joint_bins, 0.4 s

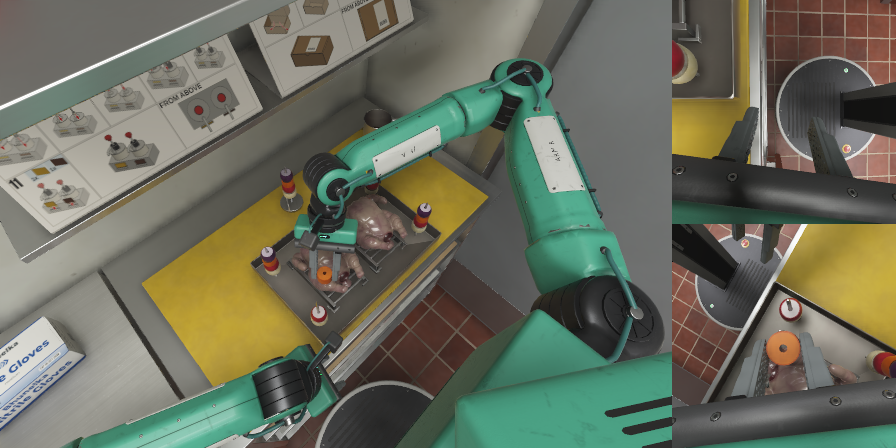R joints 98 45 -100 120 -66 70 -59, 430 -102 208, -27 32 -91, 77 63 0, 31. L joints 83 31 -109 139 -117 55 12, 300 6 91, -7 -43 -90, -98 17 0, 49. Torso joints 740. Base. Camera 212 73 856, 38 -36 -86, -69 -72 0

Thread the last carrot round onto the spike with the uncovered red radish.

125 109 128 134 119 116 152 60 128 128 128 128 128 128 128 114 128 128 128 128
